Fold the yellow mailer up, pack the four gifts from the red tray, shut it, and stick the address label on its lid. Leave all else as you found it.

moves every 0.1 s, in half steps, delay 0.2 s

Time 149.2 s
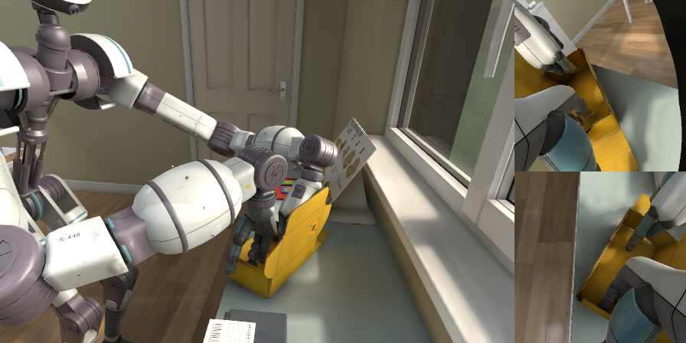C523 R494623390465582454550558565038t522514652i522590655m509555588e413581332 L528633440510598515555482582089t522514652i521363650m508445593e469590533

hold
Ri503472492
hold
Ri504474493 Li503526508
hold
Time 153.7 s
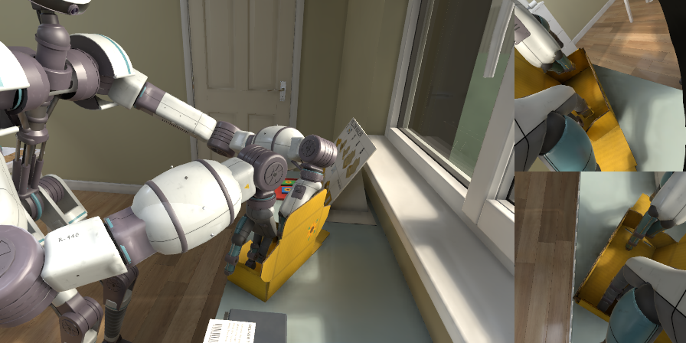C523 R494623389464581454550558564036t522514652i523587655m509555588e413581332 L528633440510598515554482582089t522514652i521364650m508445593e468590533

hold
Ri502486497
Ri502487497
hold
hold
hold
hold
Ri501487498
Ri501488498
Lm500501500
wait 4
Ri502488497 Lm500499500
hold
hold
Ri502489498
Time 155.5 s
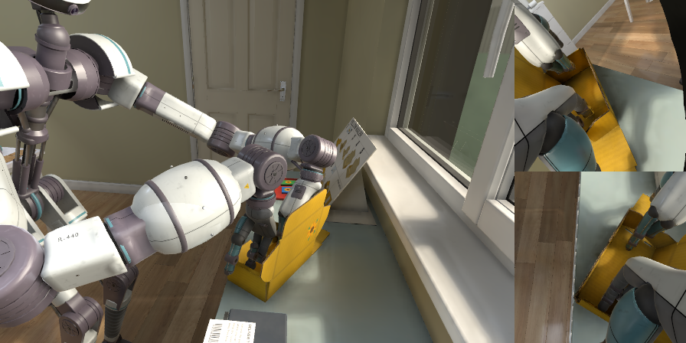C523 R493622389464581454550558564037t522514652i523587655m509555588e413581332 L528633440510598515554482582088t522514652i521364650m508446593e468590533

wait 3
Ri501489498
hold
Lm501500501
Ri501489498
hold
hold
Ri501489498 Lm499500499
hold
hold
Ri501489498
hold
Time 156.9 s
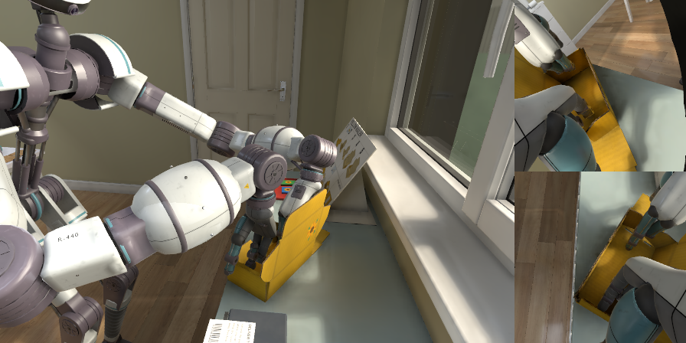C523 R493622389464581454550558564037t522514652i523588655m509555588e413580332 L528633440511598515554482582089t522514652i521364650m509445593e468590533

hold
Ri501489498
hold
hold
Lm500500501
Li503524507
hold
hold
hold
hold
hold
Lm500500499
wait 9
R498510496510504490500
R494518495522506482500e441518464
R489522491530504476500e423522458
R490520490530502476500i501494499
R490522490530500476500i501496500 Li502524507
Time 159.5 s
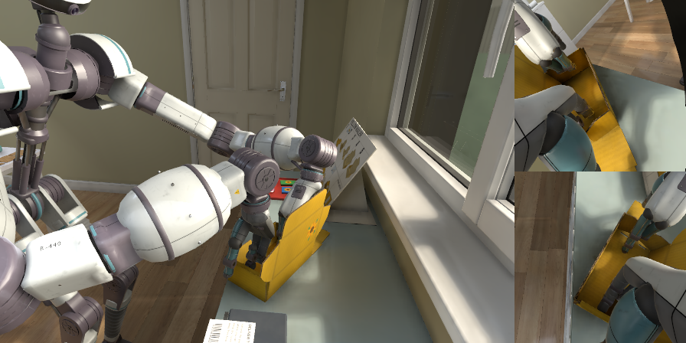C523 R493624389470588463556547568035t522514652i523583654m509555588e408582329 L528633440510598515554482582089t522514652i522364650m508446593e468590533

R492524488530500476500i501497500
R492526488529500477500i501498500 L502528507
R495526488528500479500i501499500 L500528503m500500501
R498526493520500485500i500499500 L500528503
R499534494i500500501
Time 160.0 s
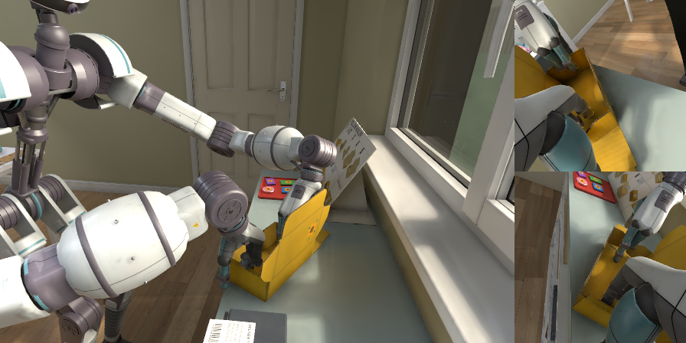C523 R492628389491599488563515576035t522513652i524584654m509555588e389588320 L528633440511598515554481582088t522514652i521365651m508446592e468589533

R501538496503500500500i500501500
R500542497i499503500
Ri499504500m500499503
R498538493
Rm500499505 Li504520505
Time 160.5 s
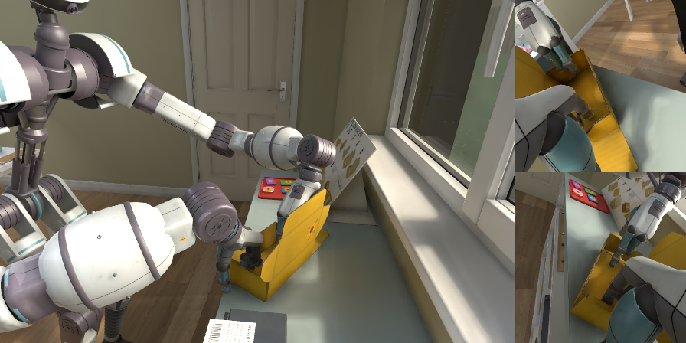C523 R493629389498600494563506577036t522513652i523585655m509555583e382591319 L527633440511598516554481582087t522514652i521367651m508446593e468589532

Rm500499506
Rm500499507
Rm500499508 Li504521506
Li504522506
Rm499499509 Li504521506
Rm499499510 Li504520505
Rm499499510
Rm500499511
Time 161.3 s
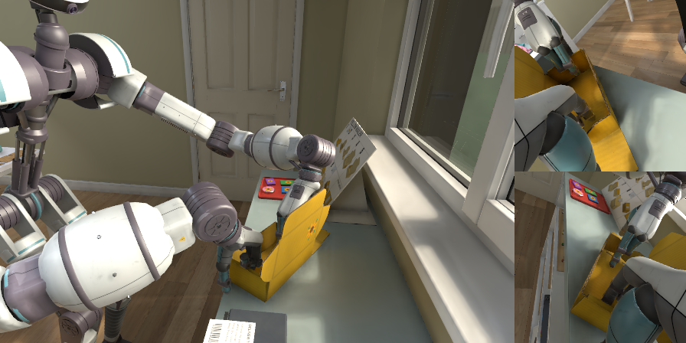C523 R493629389498600494563506577037t522513652i523587655m509555584e382591319 L527633439511598515554481582087t522514652i521368652m508446593e468590532

Rm500499511
Rm500499512 Li505521506
Li505519505
Li505521506
Li505520505
Rm500502510
hold
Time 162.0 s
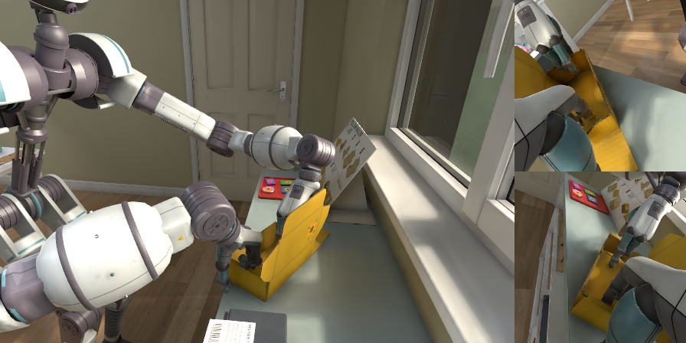C523 R493629389499600494563505577036t522513652i523588655m509552588e382591319 L527633439511598515554481582087t522514652i521368652m508446593e468590532

Li505521506
Rm499503509
hold
Rm499503508 Li505520505
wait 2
Li505520506
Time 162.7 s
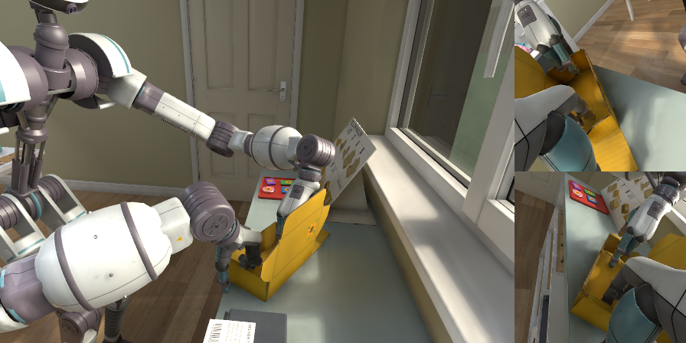C523 R493629389499600494563505577036t522513652i523588655m509554587e382591318 L527633439511598516553481582086t522514652i521368652m508446593e468590532

hold
hold
Li505520505
hold
hold
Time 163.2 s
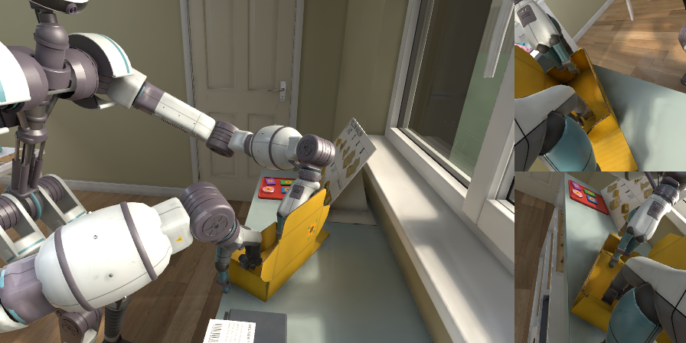C523 R493629389499600494563505577037t522513652i523588655m509554587e382591318 L527633439511598516553481582087t522514652i521368652m508446593e468590532

hold
hold
Li505521506
hold
Li505520506
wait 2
Rm500502508
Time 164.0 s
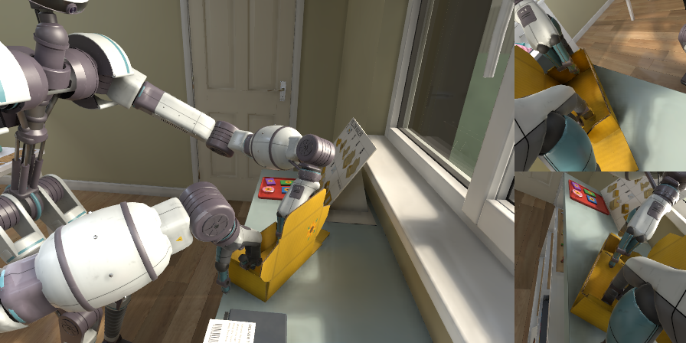C523 R493629389499600494563505577037t522513652i523588655m509554587e382591318 L527633439511598516553481582087t522514652i521368652m508446593e468590532

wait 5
Rm499501509
hold
hold
Li506520505
hold
hold
hold
Li505521506
Rt499504500i500496499m500501510
R501526498t500501501i500499500
R503506500498500512500t499494501i499511501m500501512 Li505520505
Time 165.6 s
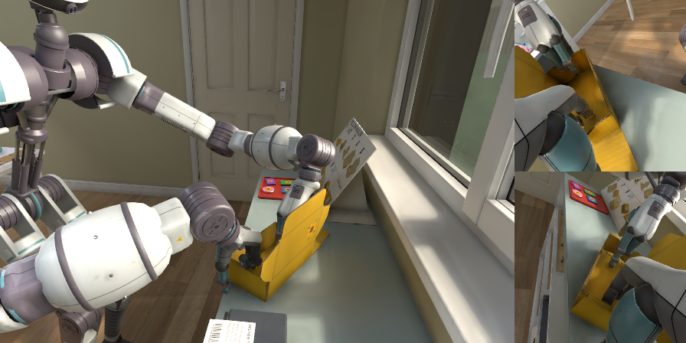C523 R493629389499600494563505577037t522513652i523588655m509554587e382591318 L527633439511598516553481582087t522514652i522368652m508446593e468590532

R504478501t500490501i499520501m499502512
R506452499t500490501i499521500m499503510
R499428494500500503500t500494500i500514499m500501502
R490422487503500500500i500508499m500499495 Li503520505
R493444486t500499500i500504500m500499493
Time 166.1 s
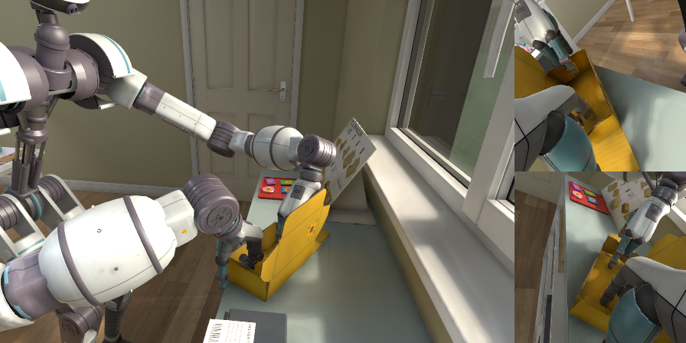C523 R492623389495600493563508577052t522506653i522604656m508555600e384589318 L527633439511598515554481582086t522514652i523369652m508446593e468590532

R498478493i500503500 Li502521506
Rt500499500
Li502519505
hold
hold
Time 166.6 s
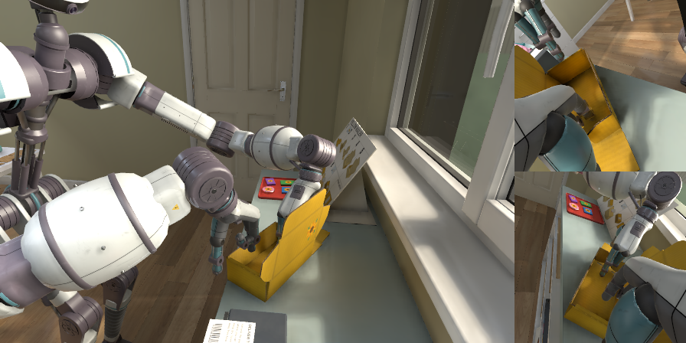C523 R490611387496600495563507577060t522503653i522613655m508555594e384584315 L527633439511598516554481582086t522514652i523369652m508446593e468589532

hold
R506506499
R507508498
R507508498
hold
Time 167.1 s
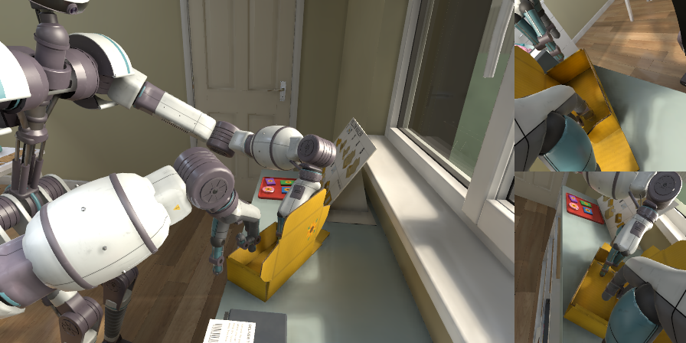C523 R491612387496600495563507577060t522503653i522613655m508555594e384584315 L527633439511598516554481582086t522514652i522369652m508446593e468589532

hold
R512528505491502508500t500502500 Li502519505
R516552508482502516500t500506500i500496500
R518564510475502521500t500506500
R512558505475500521500t500506500i500496500
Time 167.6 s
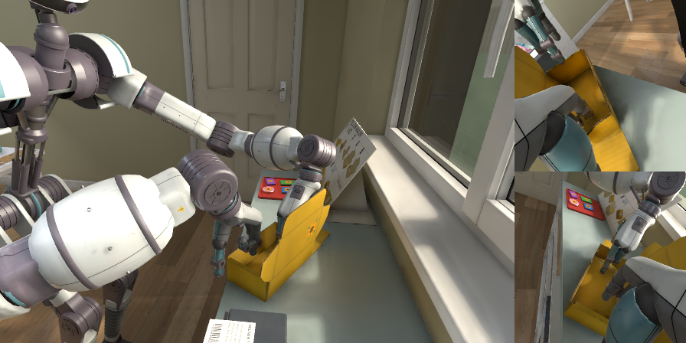C523 R492615387493599491563512577059t522504653i522613655m508555593e386584316 L527633439511598516554481582086t522514652i522369652m508446593e468589532

R504550498479500516500t500505500i500496500
R498540493484500513500i500496500
R496534492i500496499e504498501
R498530493t500505500i500496500m500500499 L504526508
R496538492t500509500i500491500m500500497 L504500495515504491500
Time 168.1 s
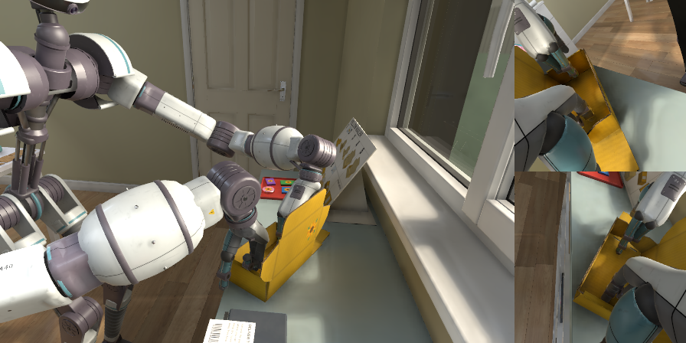C523 R492626386479594474561533572048t522512653i522606655m508555592e396586322 L527633439511598515554481582086t522514652i521369652m508446593e468589532

R496546492t500499500i499500500m500500503 L504470483514508493500
R495542491m500501504 L507446485504508498500
Rm500501508 L508432496492504506500e517472501
Rm500502509 L512434510484500513500i499495499
Ri500502500m500501510 L516442516480498518500i498487497
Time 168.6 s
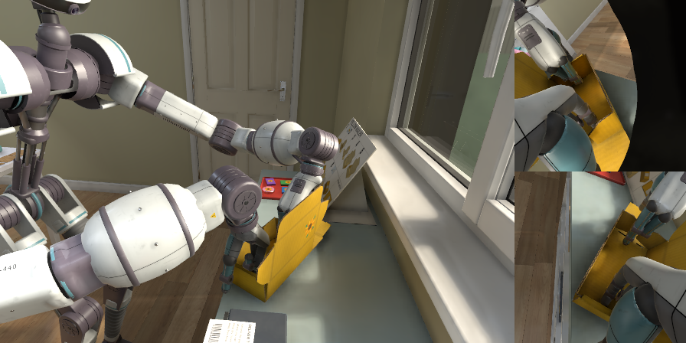C523 R493629387480595474561532573044t522513653i521602654m509554584e396586322 L528625438512598516557480579077t522514652i524387657m508446593e471587530

Rm500502511 L515460513483488520500i498485496
Rm499502512 L515476510489476522500
Rm499503513 L511488506495468525500i499495498
Ri500502500m499503514 L512490507497466523500
Rm500502513 L512492507495466522500
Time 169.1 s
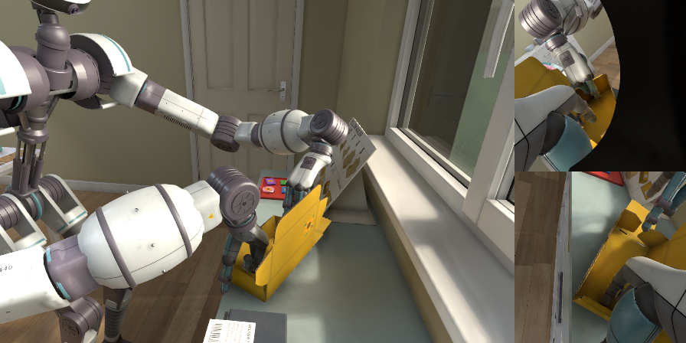C523 R492629386481595475561532573046t522512653i521603654m509553586e395586322 L530613440496600503550499587085t521514652i522372653m508446593e472584532

Rm499503514 L514494509494468523500
Rm499503515 L512496507494468523500
R495534493m499504515 L512496507494468523500
L512498507494468523500
Ri500503501m500505512 L512500507494468523500
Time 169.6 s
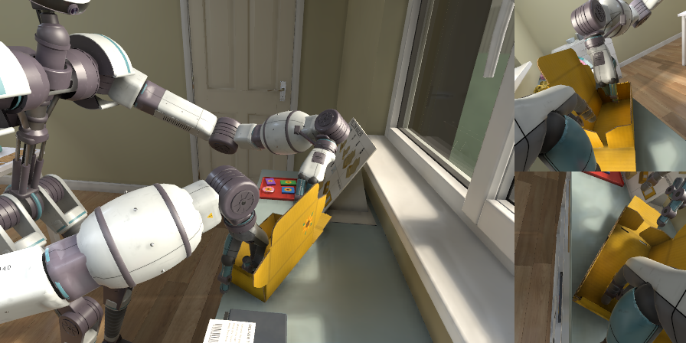C523 R492628386481595475561532573045t522512653i521603654m508552590e395586322 L531610442476597495521511597085t522514652i521371652m508446593e470587535

Ri501505501m500501507 L512500507495468522500
Ri501507501m500499505 L509500508497468523500
Ri501508501m500499500 L509502508495466522500e481516529
Ri501509501m500499497 L511506509494466523500
Ri501509501m500498496 L511508509494468523500
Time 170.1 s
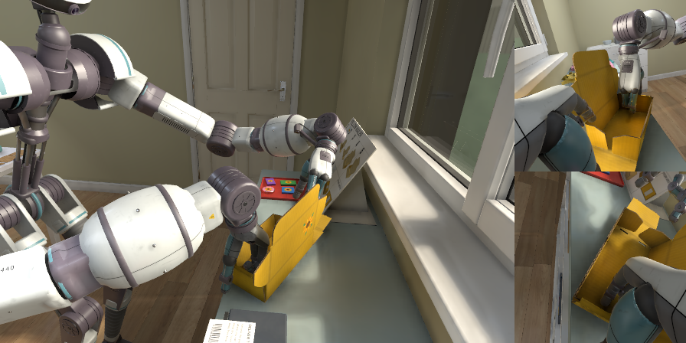C523 R493629387481595475561531573046t522512653i521600654m508557603e395586322 L532609444460590481490516598085t522514652i521371652m508446593e466591539

Ri501510501m500497495 L511508509494468523500
Ri501512501m500496495 L509508508495468522500
Rm500495496 L509508508495466522500
Ri501514500m500495495 L509510508495466522500
Ri501515500m500495494 L511512509495468522500
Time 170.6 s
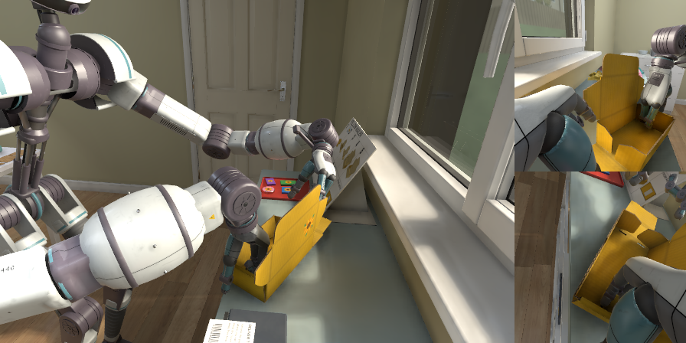C523 R493629387481595476561531573046t522512653i522599654m508558601e395586322 L534609446451580464459516590085t522514652i521371652m508446593e460596546

Rm500495493 L509514508494468523500
Ri501517499m501495493 L509516508494468523500
Rm501495492 L509518508495468522500
Ri501519499m501495491 L509516508495466522500
Ri500520500m500495491 L509518508495466522500
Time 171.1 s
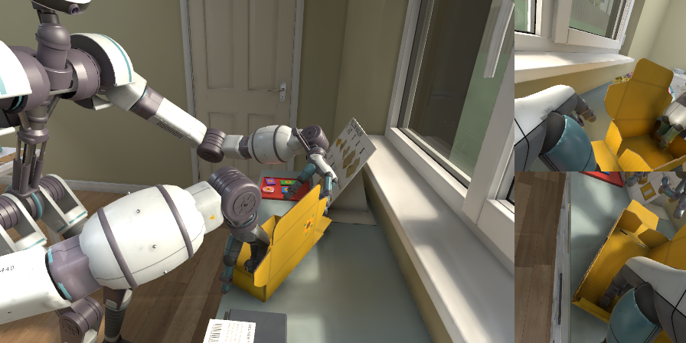C523 R493629387481595476561531573045t522512653i522599654m508556599e395586322 L536611448449567446433509574085t522514652i521371652m508446593e453602552

Rm500497493 L508518506493470521500
Ri500521499m500498496 L507514504495480512500
Rm500498499 L504510498498492506500
Rm500499501
Ri500519498m500500502 L503504497
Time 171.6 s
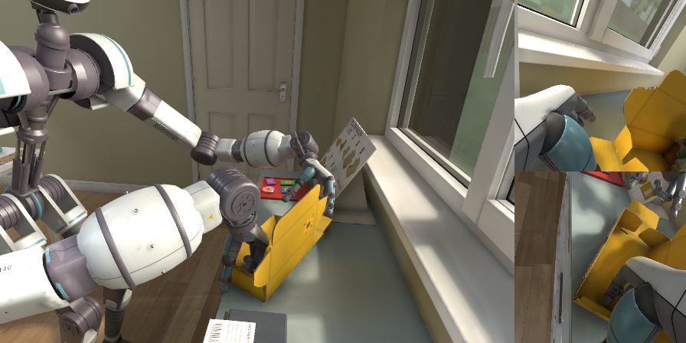C523 R492629386480595475561531573045t522512653i522603654m508553587e395586322 L538614449455557432417500556085t522514652i521371652m508446593e446607557

Rm500500503
Ri500520499m500500504
Ri500520499m500500505
Rm500500506 L505508497
Rm501499505 L507508495
Rm501499506
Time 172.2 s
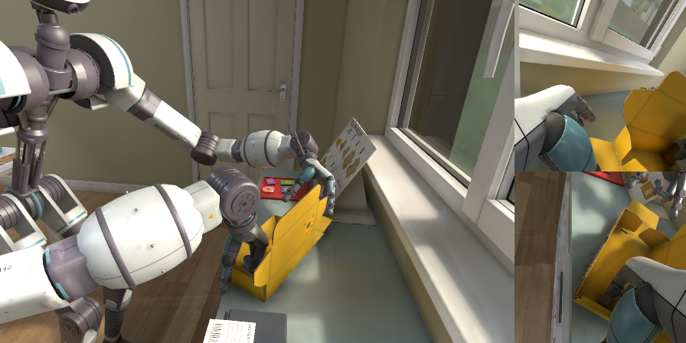C523 R492629386480595475561532573046t522512653i522603654m508554587e395586322 L537614449454557432417500556085t522514652i521371652m508446593e445608557

Rm500499506
Rm500499507
Ri499519498m499499508
Rm499500508
Rm499501508
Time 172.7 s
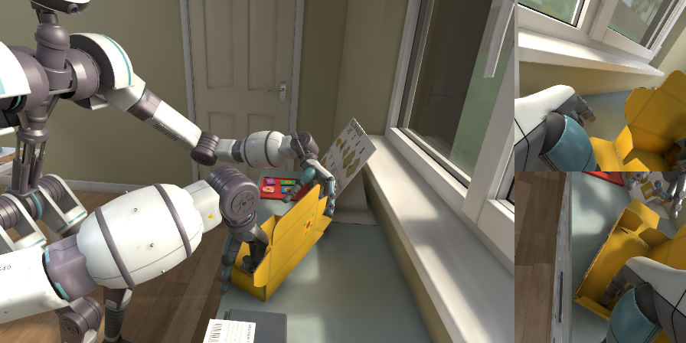C523 R492628386481595475561532573045t522512653i522604655m509552588e395586322 L538614449454557432417500556085t522514652i521371652m508446593e446608556

Rm500501509
Ri499519497m500502509 Lt500503499i501495499m500499504
Lt498511495i503490495m499489522
Rm499503510 Lt499521489i506477486m497451545
Ri498518498 Lt501523483i507477483m499417538
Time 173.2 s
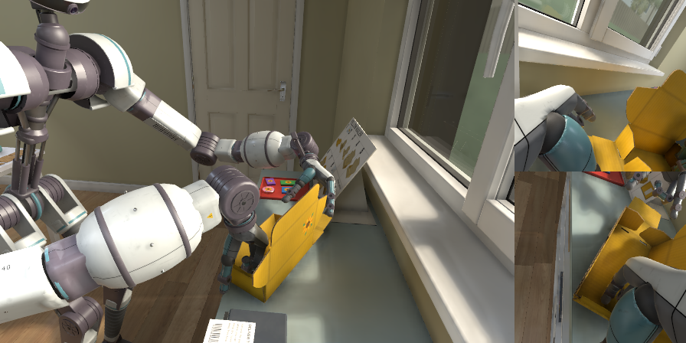C523 R492628386481595475561532573045t522512653i522605654m509551589e395586322 L538614449454557432417500556088t522515651i522368652m508445596e446608556

Rm499504511 Lt500519485i504483485m503412516
Rm499505511 Lt500511489m498439494
Ri498517499 Lt500505494i501495495
Rm500506512 Lm497489495
Ri498515499
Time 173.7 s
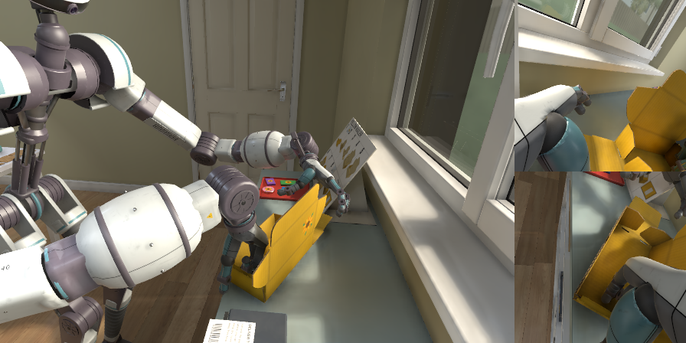C523 R492628386481595474561532573046t522512653i521606654m508552589e395585322 L538614449454557432417500556119t521543632i529342632m508346635e446608556

Rm500506513
Ri499512498m499506513
Ri499510498m499506514
Ri500508498m499506514
Ri500505499
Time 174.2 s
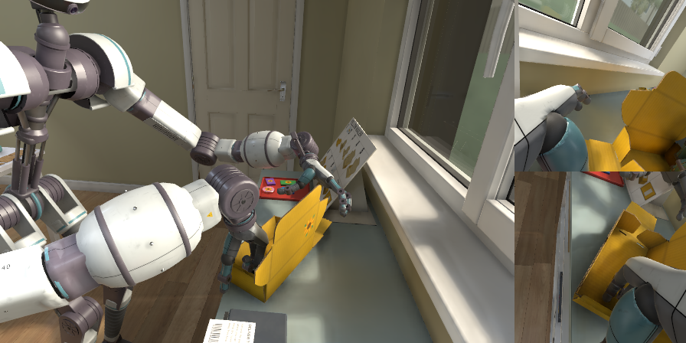C523 R492628386481595474561532573050t522512653i520611654m509553590e395585322 L538614449454557432417500556119t522544630i530340631m506340632e446608556

R495534496i500502500m499507514
R498528499501500506500i500501500
R500520500506500502500i501499501m498506514
R500514500511500496500i501497501
R497506497519500490500i501498501m499503507 L499514486t500499501i500501501
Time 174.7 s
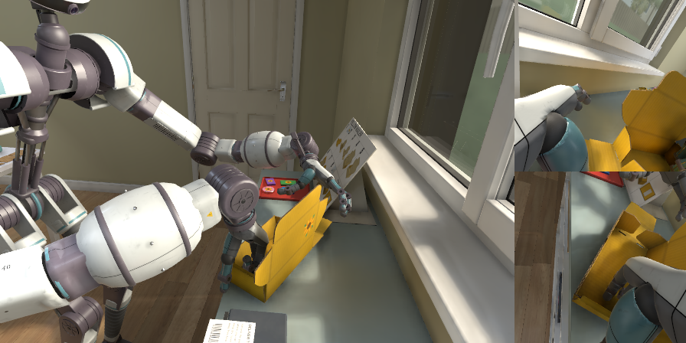C523 R493628387482595475561531573051t522512653i520611653m509556596e395586322 L538615449454557432417500556119t522544630i530340631m506340632e446608556

R494498498524500483500i501499500m500501504 L491530464t500497503i500503502m500501501e499508486
R494496495522502482500i500497500m500500501 L487542456i500504503m500503503e495514481
R495500493516502487500i500496500m500496496 L490542468t500499501i500502501m500501501
R497512495508500494500i500496500m501496492 L491540482t500496503i500503502m500502501
R498526499m501497492 L490540490t500501498i500499499m501500500
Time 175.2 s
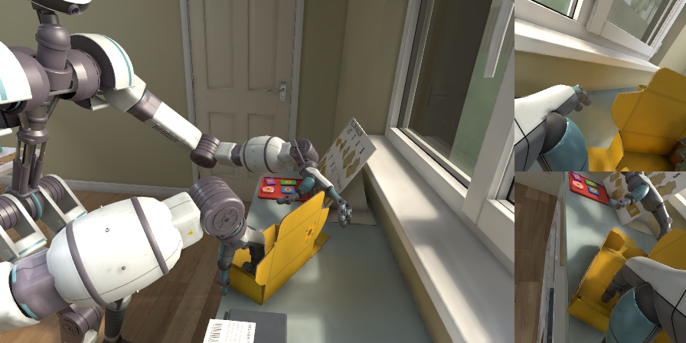C523 R493628387493599491564512576051t522512653i522607654m507560606e386588318 L537620442454557432417500556119t522542632i530343633m506342633e446609554

R499528502m501498494 L494532492t500498501i500501501m500502501
Rm500499496 L495518496t500500499i500500501m500501502
Rm500498495 Li500500501
R500502500 Lm500500501
Rm500499498
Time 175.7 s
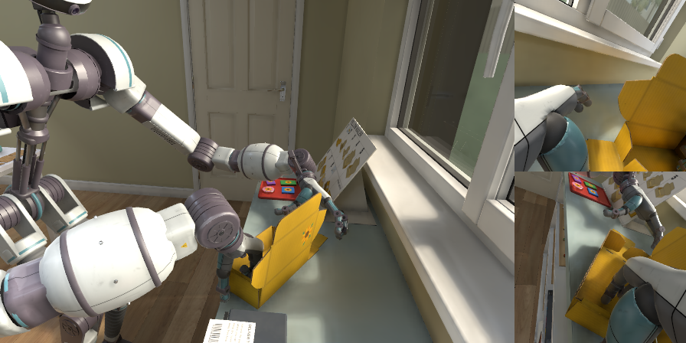C523 R493632386494600493564509576047t522512653i522604654m508556596e382590318 L535627440454557432417500556119t522541633i530344634m506343635e443612551

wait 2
R497500500
R496500502 L497500500
hold
L499500502
hold
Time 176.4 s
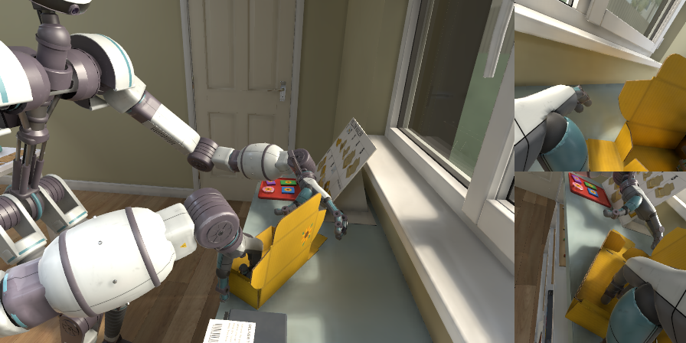C523 R492632387494600493564509576047t522512653i522604654m508555593e382590318 L535627440454557432417500556119t521540633i530344634m506343635e443612552

hold
R500506500 L479518472500502500500t500500501i500501501m500501501
R500512500 L457532442500504500500t500497504i500505504m500505504
R498518499 L440538425t500496506i500505505m500505505
R497522497 L442528429t500495506i500505505m500505505
